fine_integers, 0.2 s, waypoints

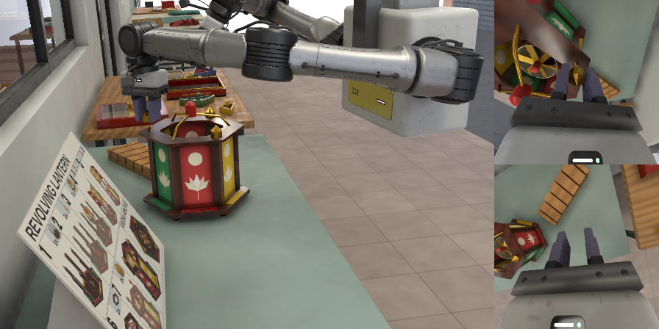R 416 -382 321, 49 -19 -85, -36 -93 0, 27. L 613 -89 228, 0 0 -100, 78 -62 0, 25. Base. Camera 768 1149 548, -28 -90 -35, -95 31 -3
41630,-38189,32108,28825,-5363,8136,2695,61314,-8868,22777,-28286,-13612,-70,2524,0,0,0

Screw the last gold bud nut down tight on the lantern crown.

41645,-38165,32113,28825,-5362,8138,2695,61314,-8853,22240,-28290,-13619,-6,2092,1,-4,-1
